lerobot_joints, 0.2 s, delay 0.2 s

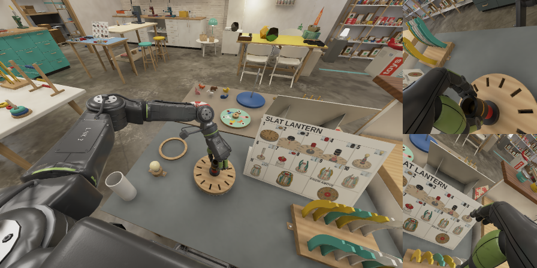R joints -6 102 46 129 92 -93 58, 349 -341 1196, 1 0 -100, 97 -25 1, 96, tips 15 -12 123, 21 106 124, 4 106 125, -13 107 122, -28 104 102. L joints 86 32 -101 91 123 -64 -78, 409 55 910, 2 -1 -100, 58 82 1, 29, tips 16 -22 124, 24 -66 125, 7 -67 125, -10 -43 56, -22 -42 51. Torso joints 439. Base. Head 17 46. Camera 97 24 1409, 67 21 -72, 30 -96 0
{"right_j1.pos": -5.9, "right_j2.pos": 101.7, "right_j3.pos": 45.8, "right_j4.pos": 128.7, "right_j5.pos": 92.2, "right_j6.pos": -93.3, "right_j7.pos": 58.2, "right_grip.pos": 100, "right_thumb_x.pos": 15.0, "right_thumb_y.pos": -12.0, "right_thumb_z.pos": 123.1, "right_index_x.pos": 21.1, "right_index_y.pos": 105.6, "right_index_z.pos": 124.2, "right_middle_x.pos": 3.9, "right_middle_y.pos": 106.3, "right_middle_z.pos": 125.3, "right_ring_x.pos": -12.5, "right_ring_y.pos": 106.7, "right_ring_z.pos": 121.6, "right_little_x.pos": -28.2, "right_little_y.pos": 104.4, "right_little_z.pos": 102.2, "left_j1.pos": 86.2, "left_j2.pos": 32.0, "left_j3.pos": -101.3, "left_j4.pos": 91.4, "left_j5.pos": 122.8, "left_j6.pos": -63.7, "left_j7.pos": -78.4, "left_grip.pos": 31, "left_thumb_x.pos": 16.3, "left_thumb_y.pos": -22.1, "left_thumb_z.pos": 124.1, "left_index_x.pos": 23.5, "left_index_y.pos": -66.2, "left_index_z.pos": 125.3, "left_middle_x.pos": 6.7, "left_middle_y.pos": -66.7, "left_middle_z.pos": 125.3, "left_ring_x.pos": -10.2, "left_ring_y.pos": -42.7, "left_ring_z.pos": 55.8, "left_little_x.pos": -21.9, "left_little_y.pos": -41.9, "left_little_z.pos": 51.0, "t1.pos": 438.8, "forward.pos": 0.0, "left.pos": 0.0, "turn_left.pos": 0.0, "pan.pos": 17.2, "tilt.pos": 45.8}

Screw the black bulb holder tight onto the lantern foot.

{"right_j1.pos": -5.9, "right_j2.pos": 101.8, "right_j3.pos": 45.9, "right_j4.pos": 128.4, "right_j5.pos": 92.4, "right_j6.pos": -93.3, "right_j7.pos": 58.1, "right_grip.pos": 100, "right_thumb_x.pos": 14.9, "right_thumb_y.pos": -12.0, "right_thumb_z.pos": 123.1, "right_index_x.pos": 21.1, "right_index_y.pos": 105.6, "right_index_z.pos": 124.3, "right_middle_x.pos": 3.9, "right_middle_y.pos": 106.3, "right_middle_z.pos": 125.3, "right_ring_x.pos": -12.6, "right_ring_y.pos": 106.7, "right_ring_z.pos": 121.6, "right_little_x.pos": -28.2, "right_little_y.pos": 104.3, "right_little_z.pos": 102.2, "left_j1.pos": 87.3, "left_j2.pos": 15.3, "left_j3.pos": -103.2, "left_j4.pos": 74.9, "left_j5.pos": 123.3, "left_j6.pos": -93.2, "left_j7.pos": -120.4, "left_grip.pos": 15, "left_thumb_x.pos": 12.5, "left_thumb_y.pos": -50.6, "left_thumb_z.pos": 115.1, "left_index_x.pos": 22.1, "left_index_y.pos": -52.9, "left_index_z.pos": 121.2, "left_middle_x.pos": 5.6, "left_middle_y.pos": -55.0, "left_middle_z.pos": 121.0, "left_ring_x.pos": -10.3, "left_ring_y.pos": -42.9, "left_ring_z.pos": 55.4, "left_little_x.pos": -21.5, "left_little_y.pos": -41.9, "left_little_z.pos": 51.2, "t1.pos": 437.1, "forward.pos": 0.1, "left.pos": 0.0, "turn_left.pos": 0.0, "pan.pos": 17.1, "tilt.pos": 45.8}
